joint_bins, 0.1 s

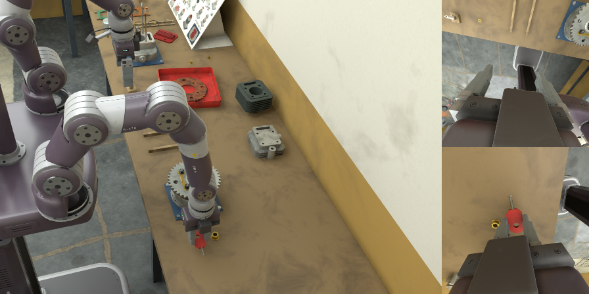R joints 8 29 42 97 3 13 78, 391 -236 51, 1 1 -100, -100 -1 -1, 31. L joints 8 -19 22 126 0 50 -8, 286 220 311, 1 1 -100, -1 -100 -1, 94. Torso joints 798. Base. Camera 88 -1007 1199, 29 66 -69, 94 -32 9

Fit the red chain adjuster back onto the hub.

128 115 122 135 127 140 129 58 128 128 128 128 128 128 128 255 128 128 128 128
